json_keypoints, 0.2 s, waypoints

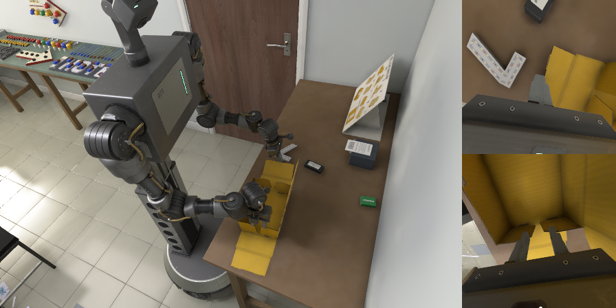R 415 -114 866, 2 -1 -100, 100 -3 2, 40. L 428 273 837, 26 1 -97, 1 -100 -1, 0. Base. Camera 618 -680 1944, -29 62 -73, 95 30 -13
{"right": {"points": [412.2, -113.5, 985.8, 385.0, -113.2, 865.2, 444.9, -115.0, 866.6]}, "left": {"points": [396.9, 272.5, 952.7, 428.2, 263.4, 836.8, 428.1, 283.4, 836.9]}, "base": [0.0, 0.0, 0.000]}

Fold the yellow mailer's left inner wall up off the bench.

{"right": {"points": [412.1, -115.5, 970.8, 381.4, -114.6, 850.7, 443.8, -116.7, 851.0]}, "left": {"points": [399.2, 277.6, 948.6, 430.5, 267.4, 832.7, 430.5, 287.4, 832.7]}}
